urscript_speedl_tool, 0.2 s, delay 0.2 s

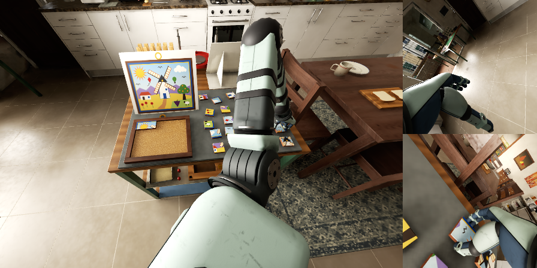R 408 551 427, -1 100 0, 99 1 15, 46, tips 13 10 104, 20 69 106, 5 69 105, -8 34 54. L -548 314 -136, 0 100 0, 88 0 -47, 81, tips 13 10 103, 18 -89 104, 3 -89 105, -11 -90 102. Base. Head -53 55. Camera 576, 0 82 57, 100 0 0

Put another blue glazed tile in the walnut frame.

speedl(in_tool([0.064, -0.096, -0.087, 0.01, -0.01, -0.48]), a=5) # right
rq_move(158) # right
set_thumb([0.000, 0.000, 0.000]) # right
set_index([0.000, 0.000, 0.000]) # right
set_middle([0.000, 0.000, 0.000]) # right
set_ring([0.000, 0.000, -0.006]) # right
speedl(in_tool([0.000, 0.000, 0.000, 0.00, 0.00, 0.00]), a=5) # left
rq_move(0) # left
set_thumb([0.000, 0.000, 0.000]) # left
set_index([0.000, 0.000, 0.000]) # left
set_middle([0.000, 0.000, 0.000]) # left
set_ring([0.000, 0.000, 0.000]) # left
set_base([0.000, 0.000, 0.00])
set_head([0.00, 0.00])
